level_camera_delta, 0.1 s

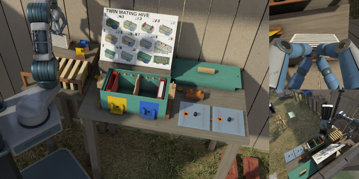R -438 1005 1495, 0 100 0, -45 0 90, 19, tips 0 -19 157, 19 0 157, 0 18 157, -18 0 157. Base. Camera 1223, 1 70 71, 100 -2 0

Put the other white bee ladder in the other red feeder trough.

R520477452500516500486t500512494i480500489m500480488r519500489 B500500500
